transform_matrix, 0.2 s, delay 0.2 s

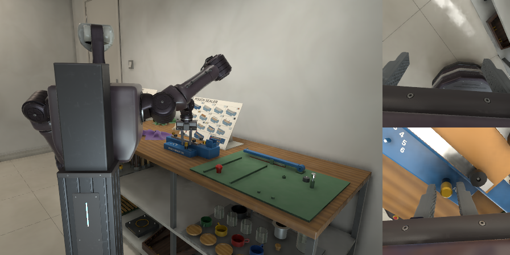R 437 -334 832, 0 0 -100, -6 -100 0, 30. L 554 185 648, 0 0 -100, 0 -100 0, 110. Base. Camera -895 -274 1237, 97 -6 -23, -6 -100 2
right matrix: 0.998 -0.059 -0.001 0.437 -0.059 -0.998 -0.002 -0.334 -0.001 0.002 -1.000 0.832; gripper: 0.030
left matrix: 1.000 0.001 -0.002 0.554 0.001 -1.000 0.002 0.185 -0.002 -0.002 -1.000 0.648; gripper: 0.110
base: 0.000 0.000 0.000

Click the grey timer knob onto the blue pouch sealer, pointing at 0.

right matrix: 0.998 -0.059 -0.001 0.431 -0.059 -0.998 -0.002 -0.341 -0.001 0.002 -1.000 0.882
left matrix: 1.000 0.001 -0.003 0.554 0.001 -1.000 0.002 0.185 -0.003 -0.002 -1.000 0.648
